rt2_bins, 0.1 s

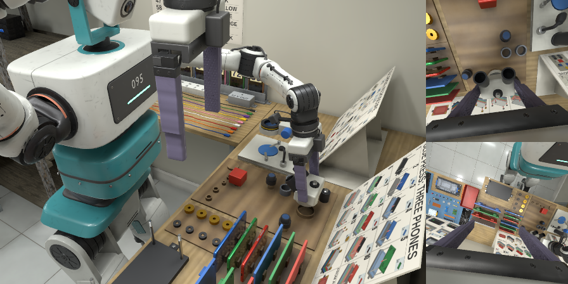R 384 -217 1256, 0 0 -100, 0 100 0, 128. L 557 131 897, 20 -4 -98, 20 98 0, 92. Base. Camera 551 -603 1503, -29 78 -55, 94 33 -2

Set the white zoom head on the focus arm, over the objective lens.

0 128 128 128 128 128 128 0 119 142 142 128 128 128 103 128 128 128
